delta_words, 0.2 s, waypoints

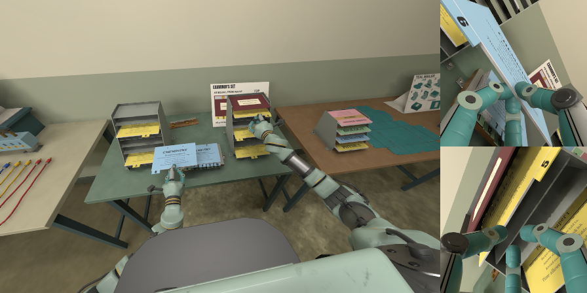R 190 483 632, -16 21 96, 3 98 -21, 18, tips 0 -17 146, 14 9 147, -15 8 147. L -215 579 398, -16 -2 99, 0 -100 -2, 0, tips 0 10 146, 5 -3 146, -4 -3 146. Base. Head -9 47. Camera 719, 0 73 68, 100 0 0

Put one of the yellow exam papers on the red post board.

R right 0 close 1t500500500i500500500m500500500 L right 66 down 8 away 19 tipnear 1 cw 1 open 43t500469477i466520465m534520463 B500500500
